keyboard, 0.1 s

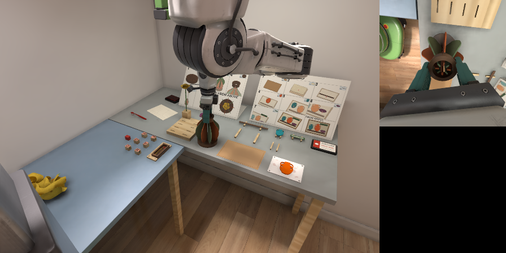R 67 503 838, 0 100 0, 26 0 97, 55. Base. Camera 1452, -2 55 83, 100 4 0

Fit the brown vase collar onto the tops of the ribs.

> r1 z15
